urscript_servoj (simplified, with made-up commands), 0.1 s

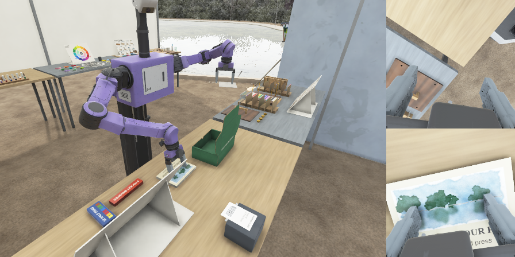R joints 73 56 74 114 -106 -72 88, 460 -210 809, 26 1 -97, 3 -100 0, 90. L joints 109 85 93 121 -25 -138 26, 387 363 1126, 0 0 -100, -90 -43 0, 90. Torso joints 792. Base. Camera 995 -863 1514, -50 72 -48, 82 58 3
right: servoj([1.2819, 0.9832, 1.2996, 1.9875, -1.8580, -1.2582, 1.5314])
right: rq_move(10)
left: servoj([1.9069, 1.4889, 1.6165, 2.1100, -0.4312, -2.4060, 0.4454])
left: rq_move(10)
set_torso([0.792])
set_base([0.000, 0.000, 0.0000])

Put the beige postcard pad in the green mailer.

right: servoj([1.2773, 0.9803, 1.2900, 1.9906, -1.8459, -1.2611, 1.5318])
left: servoj([1.9077, 1.4861, 1.6166, 2.1083, -0.4295, -2.4078, 0.4477])
set_base([0.000, 0.000, -0.0002])
